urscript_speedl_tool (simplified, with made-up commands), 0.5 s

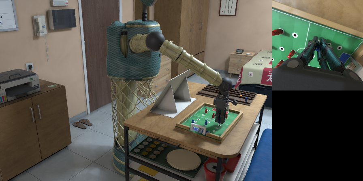R 516 690 1351, 0 100 0, -61 0 -80, 10. Base. Camera 749, 0 34 94, 100 1 0

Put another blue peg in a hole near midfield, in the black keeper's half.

speedl(in_tool([0.001, -0.001, 0.019, 0.00, 0.00, 0.00]), a=5)
rq_move(255)
set_base([0.000, 0.000, 0.000])
